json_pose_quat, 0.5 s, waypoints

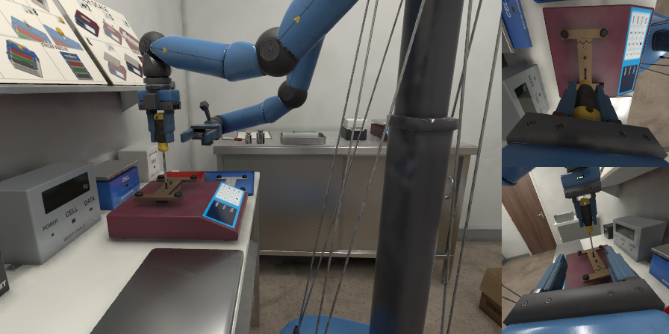R 472 -252 211, 40 91 -6, 91 -40 0, 70. L 556 -101 238, 0 0 -100, -90 44 0, 32. Base. Camera 463 740 363, -16 -96 -25, -99 17 -1
{"right": {"position": [0.472, -0.252, 0.211], "rotation": [0.374, -0.610, -0.398, -0.574], "gripper": 0.070}, "left": {"position": [0.556, -0.101, 0.238], "rotation": [0.000, 0.528, -0.850, 0.001], "gripper": 0.032}, "base": [0.000, 0.000, 0.000]}

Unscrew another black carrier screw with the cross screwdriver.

{"right": {"position": [0.473, -0.252, 0.211]}, "left": {"position": [0.557, -0.101, 0.240], "rotation": [0.001, 0.561, -0.828, 0.001], "gripper": 0.000}}
